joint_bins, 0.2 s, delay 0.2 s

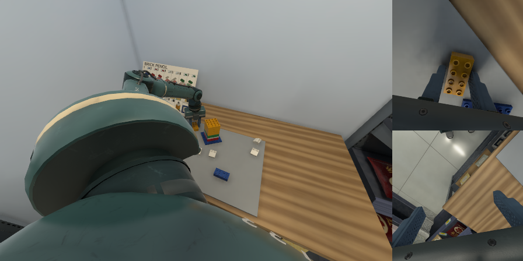R joints 112 35 -80 113 -63 103 -97, 346 -102 388, 0 0 -100, 0 100 0, 110. L joints 53 79 -80 67 94 -63 -123, 373 613 27, 1 0 -100, 95 -32 0, 38. Torso joints 499. Base. Head 60 43. Camera 71 72 572, 36 63 -69, 87 -50 0

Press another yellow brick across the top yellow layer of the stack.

128 128 128 128 128 128 128 255 128 128 128 128 128 128 128 0 128 128 128 128 128 128
